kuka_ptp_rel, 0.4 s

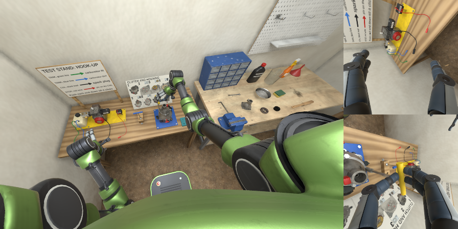R joints -5 40 58 14 -99 -93, 669 -31 1140, -14 80 -59, -10 58 81, 7, tips 0 -11 145, 12 13 146, -12 13 147. L joints 26 -15 134 0 -109 0, 425 385 1148, 69 33 -65, -58 -28 -76, 126, tips 0 75 145, 12 -74 147, -12 -74 147. Torso joints 842. Base. Head -12 58. Camera 102 -14 1834, 52 -11 -85, -21 -98 0

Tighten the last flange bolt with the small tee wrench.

R: PTP_REL {A1 0.23, A2 -2.70, A3 4.33, A4 0.66, A5 -0.17, A6 5.22}
R: GRIP(0.0)
